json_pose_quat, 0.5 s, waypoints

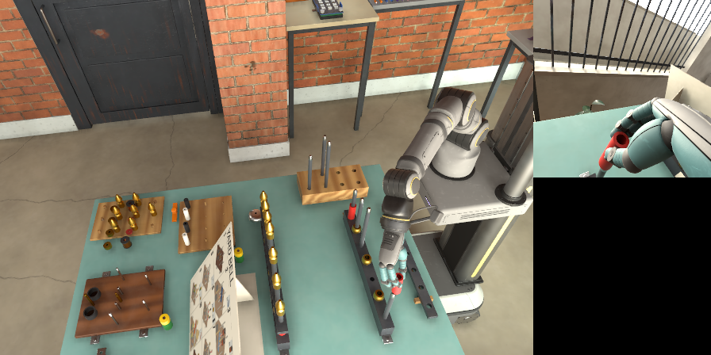R 446 475 236, -27 35 -90, 77 63 1, 13, tips 13 27 104, 20 50 105, 6 53 106. Base. Camera 755 892 1070, -5 -68 -73, -99 12 -5
{"arm": {"position": [0.446, 0.475, 0.236], "rotation": [0.202, -0.416, -0.881, -0.101], "gripper": 0.013, "thumb": [0.013, 0.027, 0.104], "index": [0.020, 0.050, 0.105], "middle": [0.006, 0.053, 0.106]}, "base": [0.000, 0.000, 0.000]}

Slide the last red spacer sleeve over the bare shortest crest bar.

{"arm": {"position": [0.447, 0.480, 0.234], "rotation": [0.202, -0.415, -0.881, -0.102], "gripper": 0.000, "thumb": [0.012, 0.033, 0.103], "index": [0.020, 0.049, 0.104], "middle": [0.005, 0.048, 0.104]}}
